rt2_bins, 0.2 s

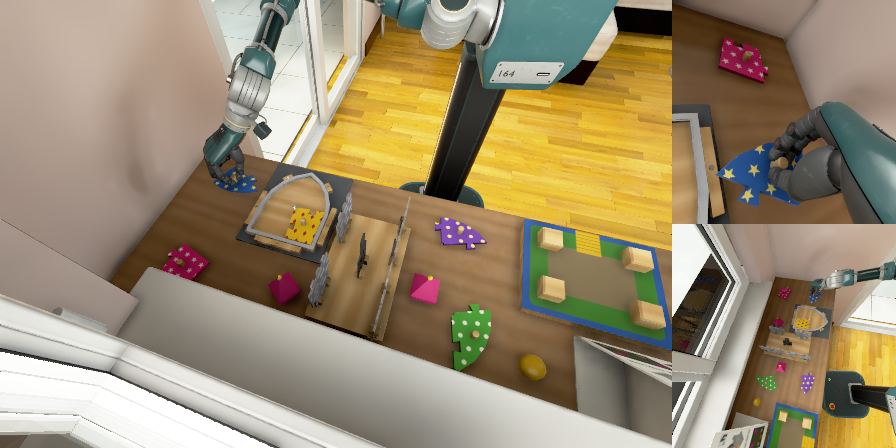R 323 -641 93, 0 -1 -100, 59 -80 1, 5, tips 15 36 125, 24 55 125, 6 57 126, -10 43 56, -22 42 51. Base. Camera 802 -299 669, -53 -11 -84, -12 99 -5

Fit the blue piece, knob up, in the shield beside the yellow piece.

0 127 143 129 129 128 183 255 128 128 128 128 128 128 128 128 128 128 128 128 128 128 128 128 128 128
